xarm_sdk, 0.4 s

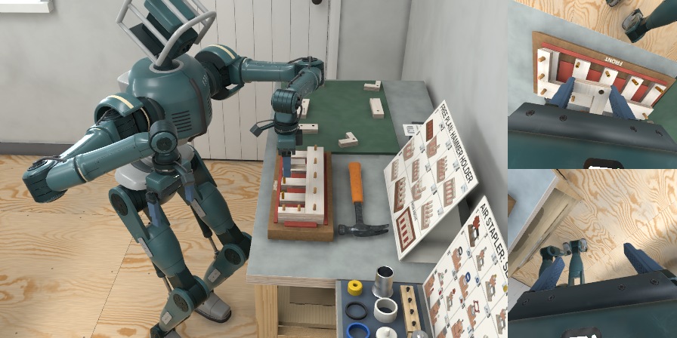R 344 -338 1042, 0 0 -100, 0 -100 0, 110. L 445 20 1006, 1 2 -100, -57 82 1, 62. Base. Camera 1162 -1087 1899, -50 66 -56, 81 59 -3
right.set_servo_cartesian([343.7, -338.2, 1042.3, 180.0, 0.0, 0.0])
right.set_gripper_position(850)
left.set_servo_cartesian([445.2, 20.0, 1005.7, 179.3, 1.1, -145.2])
left.set_gripper_position(478)
base.move(0.0, 0.0, 0.0)

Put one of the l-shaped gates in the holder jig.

right.set_servo_cartesian([343.7, -338.4, 1042.1, 180.0, 0.0, 0.0])
left.set_servo_cartesian([465.8, -30.3, 970.1, 179.9, 1.1, -152.3])
left.set_gripper_position(411)
